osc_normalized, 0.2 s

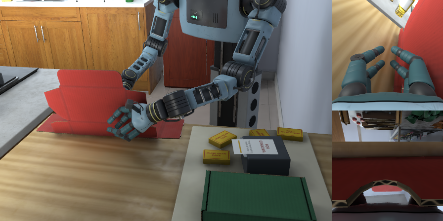R 509 -105 28, 79 57 -23, -58 81 0, 108, tips 19 -62 131, 19 62 131, -19 61 131, -19 -61 131. L 636 67 85, 44 -79 -44, -60 -62 51, 13, tips 18 14 131, 19 -14 131, -19 -14 131, -19 14 131. Base. Camera 1214 876 616, -63 -64 -44, -70 72 -3

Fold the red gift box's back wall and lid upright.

[0.000, 0.000, 0.000, 0.000, 0.000, 0.000, -0.66, 0.000, 0.000, 0.000, 0.000, -0.005, 0.006, 0.000, 0.000, 0.000, 0.000, 0.000, 0.000, -0.118, -0.117, 0.036, -0.072, 0.261, 0.078, 0.77, 0.000, 0.000, 0.000, 0.000, 0.000, 0.000, 0.000, 0.000, 0.000, 0.000, 0.000, 0.000, 0.000, 0.000, 0.000]
